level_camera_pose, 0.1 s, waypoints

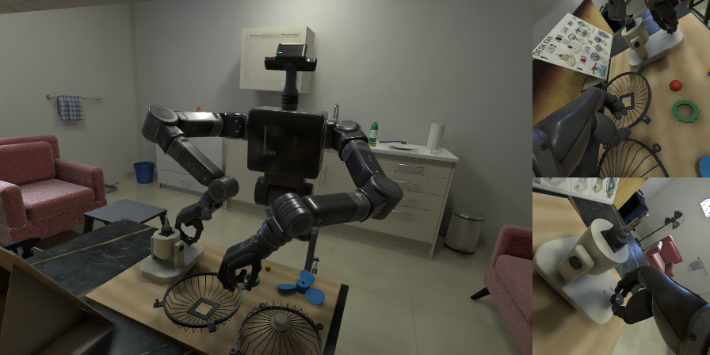R -219 449 803, -3 98 21, -99 -5 11, 18, tips 15 30 124, 24 63 125, 6 64 125, -10 42 56, -22 41 51. L -34 428 559, 0 100 0, 100 0 -1, 22, tips 15 -28 124, 24 -65 126, 6 -65 125, -10 -40 66, -22 -39 59. Base. Camera 1267, 2 28 96, 100 -6 0
R445612451497598521401495511018t500500500i500500500m500500500r500500500l500500500 L492607390500600500600500499022t500500500i500500500m500500500r500500500l500500500 B500500500

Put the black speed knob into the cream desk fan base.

R445614451496598520401493511004t501510497i499496499m500494498r500499500 Li500500499r500500499l500500501 B500499500
